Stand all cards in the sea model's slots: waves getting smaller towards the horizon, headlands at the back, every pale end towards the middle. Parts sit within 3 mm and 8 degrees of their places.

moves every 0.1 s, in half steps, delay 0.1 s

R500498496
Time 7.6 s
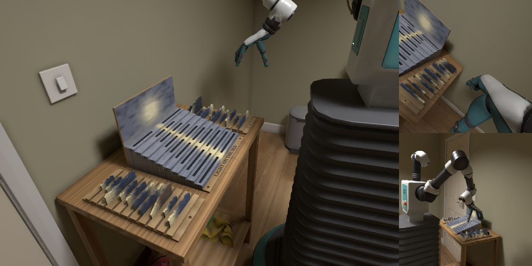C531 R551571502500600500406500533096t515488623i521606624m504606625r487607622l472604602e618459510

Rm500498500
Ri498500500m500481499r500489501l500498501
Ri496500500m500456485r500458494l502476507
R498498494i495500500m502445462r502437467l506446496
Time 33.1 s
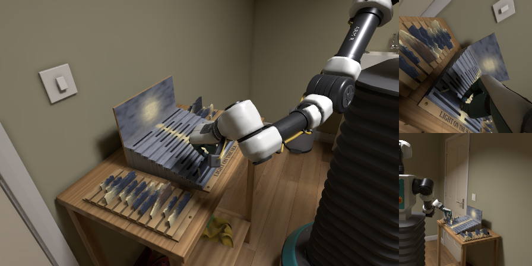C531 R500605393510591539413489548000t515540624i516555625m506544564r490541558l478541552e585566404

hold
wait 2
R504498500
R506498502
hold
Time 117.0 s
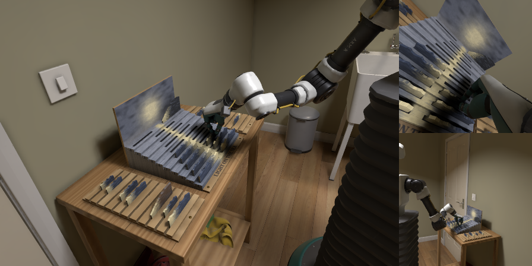C531 R507610436501598518415491552000t515537625i516558626m507545564r490542558l478541552e599579450

Rt500497500i499502500m500500504r500500504l500499503
Rm500499506r500500504l500500503
Rm499499505
R500496500i500499500r500500502l501500502
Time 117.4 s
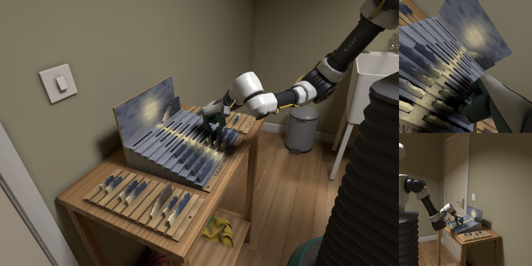C531 R507610436501598518415491552005t515533624i515562626m507544569r490541562l478540556e599579450

R500486500m500500502r500500502
R500472498
R495466482496502504500m500500501l500499501
R484472457493508509500r500499501
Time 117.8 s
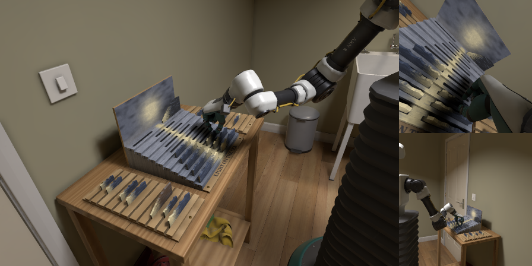C531 R507607436500598518415491552004t515533625i515561626m507543574r490541565l478540558e598578451

R474480426487510511500
R464488401483508511500l501500501
R459494389481504512500l501500501
R459496385481500512500
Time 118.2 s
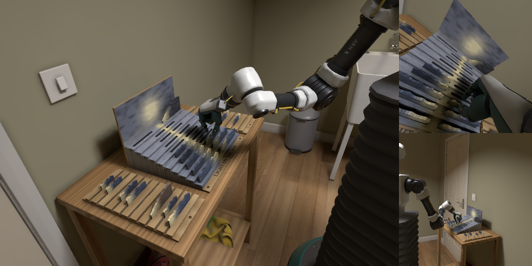C531 R502604423495599510418490557004t515533625i515561626m506543574r490540566l478539559e595581437

R463498387483500509500
R465498388485498507500
R467500388487498507500
R469502386489496507500
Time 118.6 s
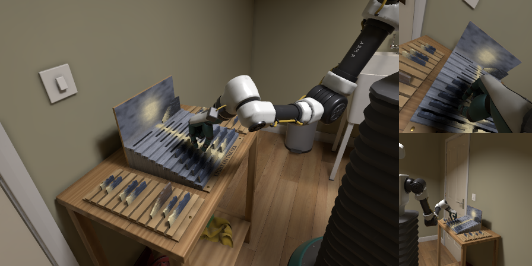C531 R493604398489599498419492558004t515533625i515561626m506543574r490540566l479539559e590580412

R468506380488494505500
R468510376490492505500
R468514376490492505500
R472518382494492504500
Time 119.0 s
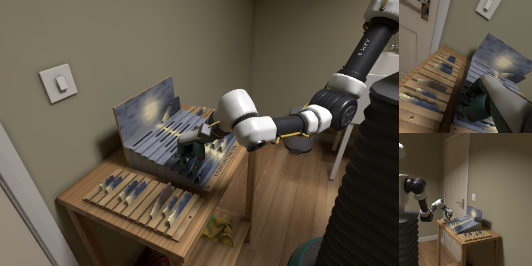C531 R486606374486599490417493555004t515533625i515561626m506543574r490540566l479539559e586574395

R479522409
R490528447500498500500
R496530480502500500500
R502528496
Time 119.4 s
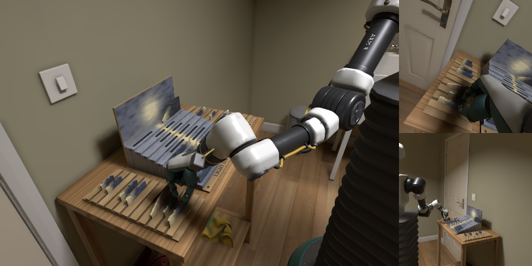C531 R482611358486598489415494553004t515533625i515561626m506543574r490540566l479539559e583568387

R504520500
R504510502
hold
hold
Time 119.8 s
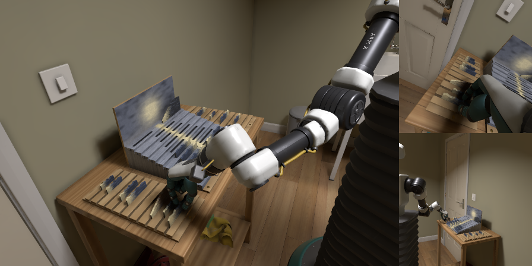C531 R482615358485598489415493553004t515533625i515561626m506543574r490540566l479539559e583568387

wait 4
R504494502
hold
hold
hold
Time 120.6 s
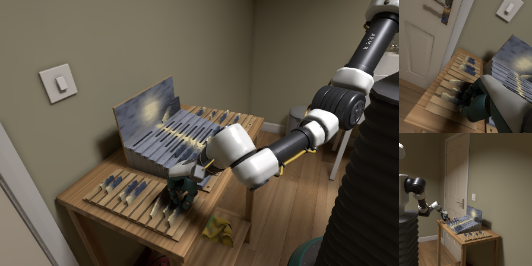C531 R482615359485598489415493553004t515533625i515561626m506543574r490540566l479539559e583568387

R502496498t500505500i501495500
hold
Rt500505500i501494500
Rt500505500i500494500
Rt500505500i500494500
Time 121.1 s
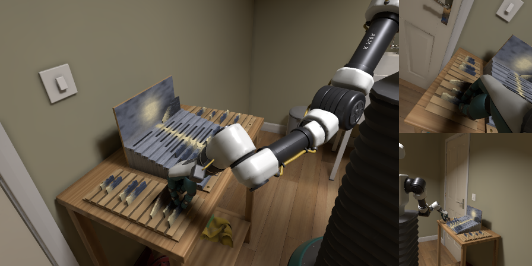C531 R482615358485598489415493553000t515537625i516556626m506543574r490540566l479539559e583568387

Rt500503499i500496499
Rt501507497i502492497m500500498r500500498l500500498
Rt501509496i501494497m500500497r500500497
R502494500i501496498m500500497l501500497
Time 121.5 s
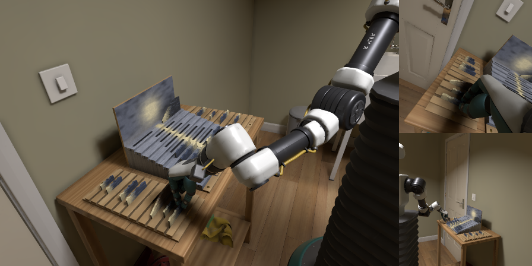C531 R482615358485598489415493553000t515536625i517552626m506543573r490540565l479539558e583568387

R502480500t501509497i500497498m500500497r500500497
R502462502498500500500m500500497r500500497l501501498
R507450517494502500500m500500497l500500498
R513448539492506499500i501497498m500500497r500500497l500500498
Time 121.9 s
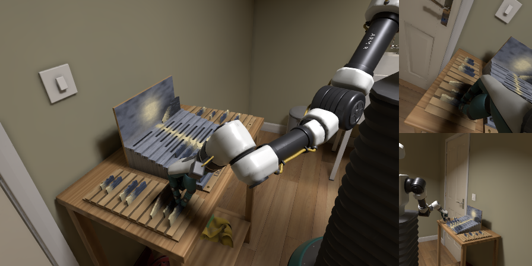C531 R482611358485598488415494553000t515536625i517551625m506543569r490540561l479540556e583569388

R520446575492510497500
R526448600492514497500i500497498m500500497r500501498l500501498
R532456618494514498500
R532468620496512500500
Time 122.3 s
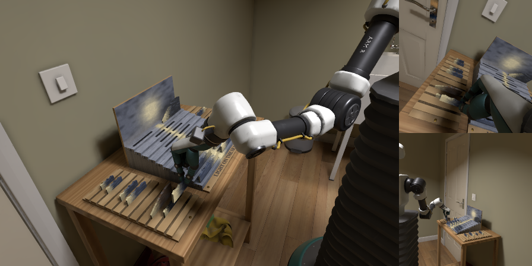C531 R485602371486598484419497558000t515536625i517551625m506543566r490540559l479540554e585574396

R532476626498510502500i500498498m500501499r500501499l500501499
R533482632500508502500
R535486638504506504500
R535488638506502504500
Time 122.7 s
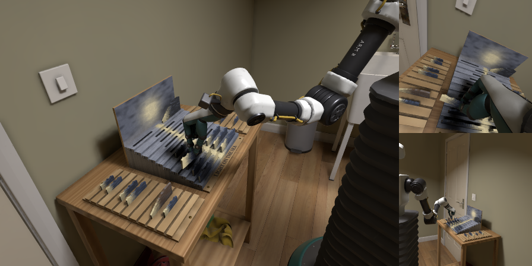C531 R492597399483597483423498564000t515536625i517551625m506544564r490541558l478541552e590580424

R535492634510500501500
R532494622512498499500
R529500604514494497500
R523506588514490495500
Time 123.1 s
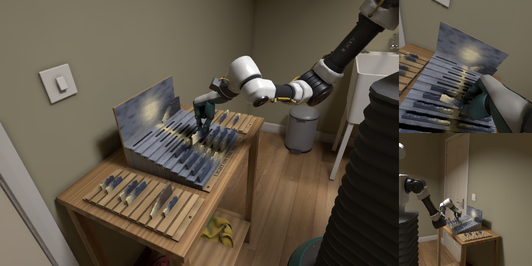C531 R498597425482598489423493564000t515536625i517551625m506544564r490541558l478541552e594574455

R517514567513484493500
R514518547509480491500
R508524523505484494500
R503526508
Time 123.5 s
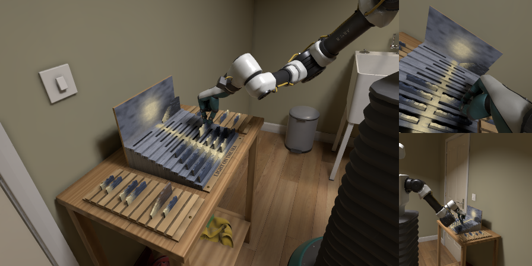C531 R502600438488599495416492554000t515536625i517551625m506544564r490541558l478541552e595563473

R502520498
R500508496
hold
hold
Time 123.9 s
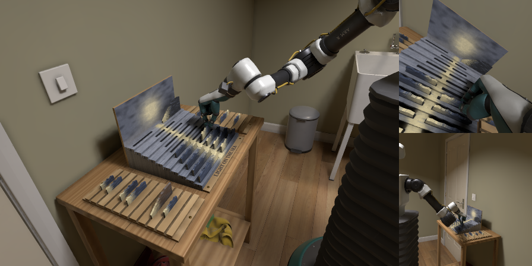C531 R502604438488599496415492552000t515536625i517551625m506544564r490541558l478541552e597565472

hold
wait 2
R500498496
hold
hold
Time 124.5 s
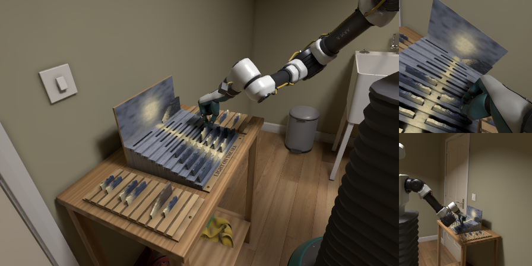C531 R501604438488599495415492553000t515536625i517551625m506544564r490541558l478541552e597565471

hold
R496494498500506494500
R492492497501510486500
R492494497t502510497i500498498r500501499
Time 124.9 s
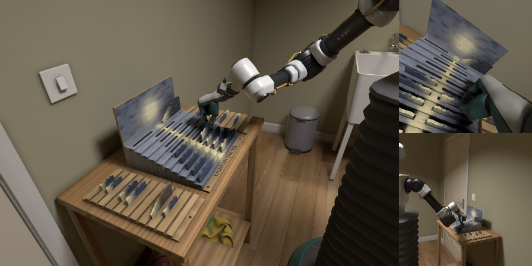C531 R501603438491599495416495555000t515536625i517551625m506544564r490541558l478541552e596566470

R496500496
R500504498
R502504498
R502506500
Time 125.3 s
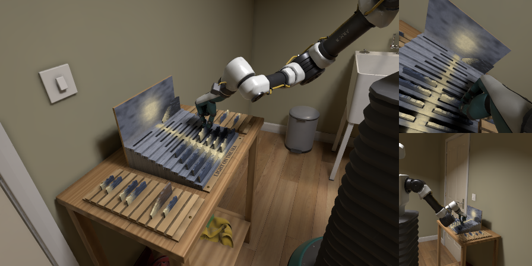C531 R500604438494600496417498556000t515536625i517551625m506544564r490542557l478541552e594568466

R502508500
R502510498
R500508496
R497506492
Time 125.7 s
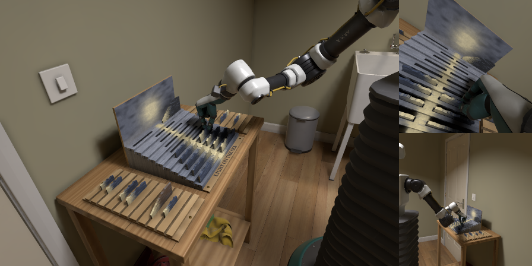C531 R500606438494600496417497556000t515536625i517551625m506544564r490542557l478541552e594569465

R497502490498500500500
R500502494492500503500
R502502500489500507500
R504506506487500507500
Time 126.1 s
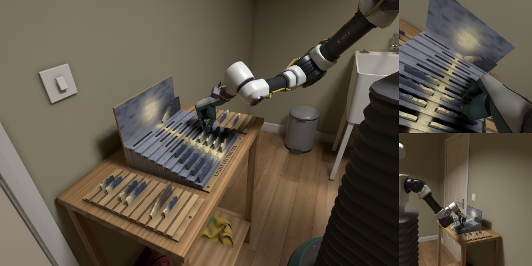C531 R500607437493600493417498556000t514536625i517552626m506544564r490542557l478541552e595569464

R504508506487500507500
R502504502490500505500
hold
hold
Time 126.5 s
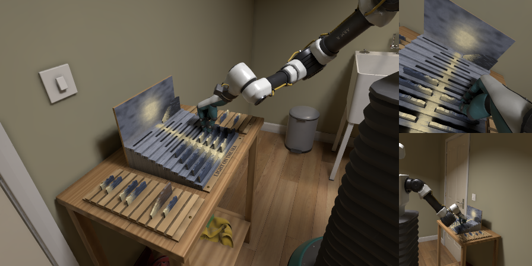C531 R500609438489598486417499556000t515536625i517552626m506544564r490542557l478541552e597564472

Rt502507498i500499499
Rt501502499i500499500
Rt500499500i500501500
Rt500497500i499503501
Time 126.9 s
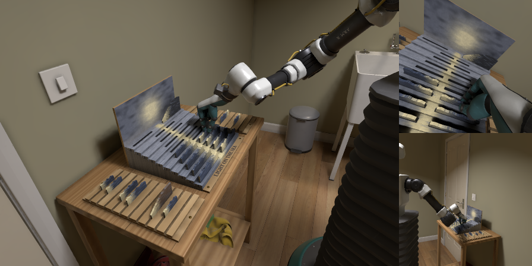C531 R500609438489598486417499556000t515535625i516552626m506544564r490542557l478541552e597564472

Rt500495500i499505501
Rt500493500i498513500m500499504r500499504l500499502
Rt501496500i499510500m500499507l501497503
Rt501502500i500506499m500498505r500499503l501498504
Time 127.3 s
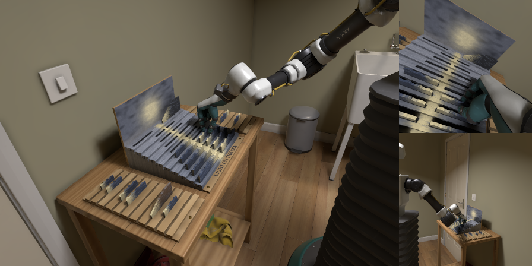C531 R500609438489598486417499556008t515529625i515560626m506543568r490541560l478540554e597565472

Ri500501500m500499504r500498504l500500502
Ri500499500m500500502l500500502
R502496498m500500502r500499503l500500502
R504496498m500501502r500500502
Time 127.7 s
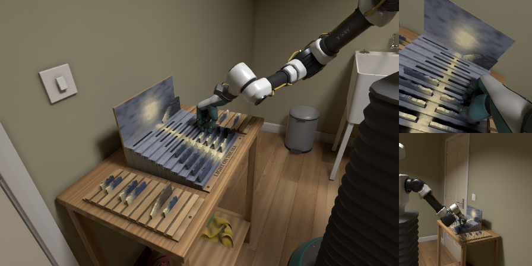C531 R500609438489598486417499556004t515532625i516561626m506543572r490539564l478539557e597564472

R504492498l500500502
R504484498m500501502r500501501
R502472498502500500500r500501501l501500502
R500462504510496501500
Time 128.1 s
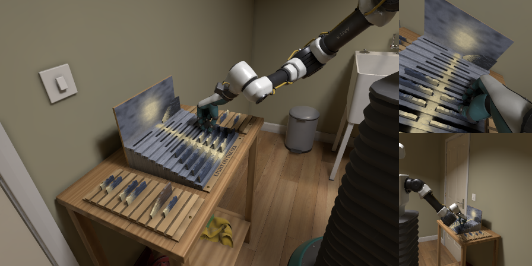C531 R501606438489598486417499556005t515532625i516561626m506544574r490540565l478539559e596563473

R501456508518492505500
R501460516522490504500
R499468516522492504500
R499482512
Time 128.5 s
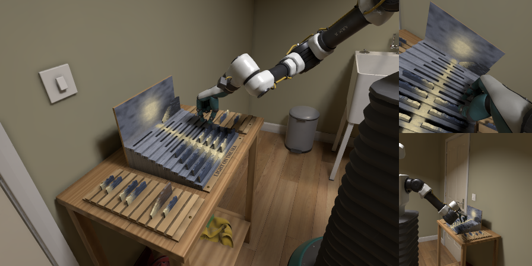C531 R501599441487599498415490551005t515532625i516561626m506544574r490540566l479539560e595559476

R500492502506498502500
hold
hold
hold
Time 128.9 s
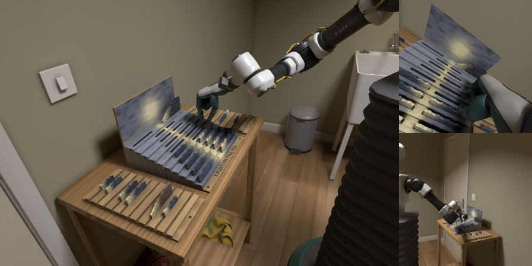C531 R500599442486599501414488550005t515532625i516561626m506544574r490540566l479539560e595559476

hold
B499496500
B497490500
B494483500
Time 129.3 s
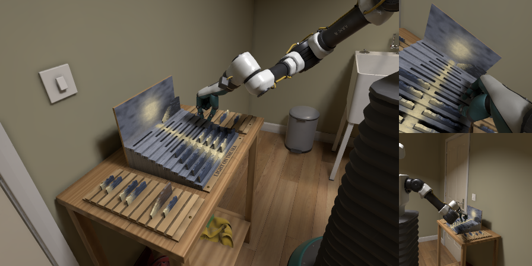C531 R500598443486599501414488550005t515532625i516561626m506544574r490540566l479539560e594559478

B492476500
B490470500
B489466500
R502496500 B488463500
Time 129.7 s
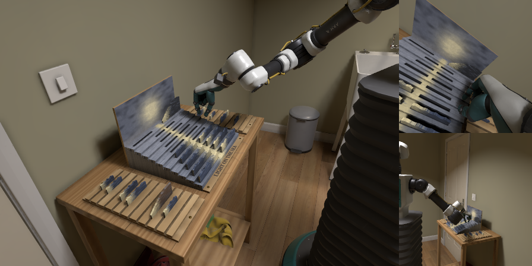C531 R497599455487599501414488550005t515532625i516561626m506544574r490540566l479539560e591559490

B488462499
B488462499
B488463500
B489465500
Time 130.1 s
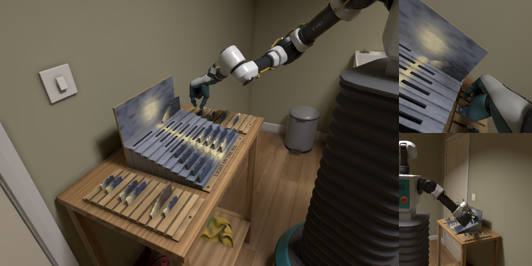C531 R492599472487599501414488550005t515532625i516561626m506544574r490540566l479539560e587559506

B490470500
B492475500
B494481500
B496487500
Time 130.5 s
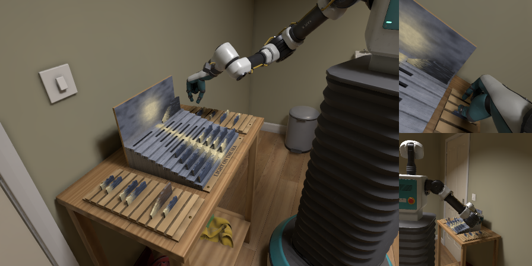C531 R490598483486599501414488550005t515532625i516561626m506544574r490540566l479539560e584559517

hold
hold
hold
hold
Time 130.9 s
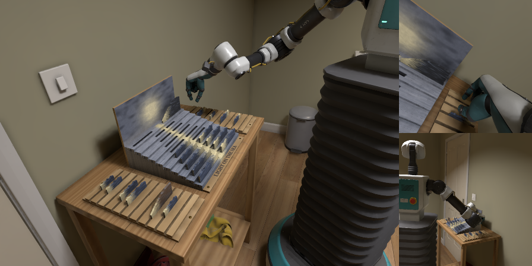C531 R489598484486599501414488550005t515532625i516561626m506544574r490540566l479539560e583559518

hold
hold
hold
hold
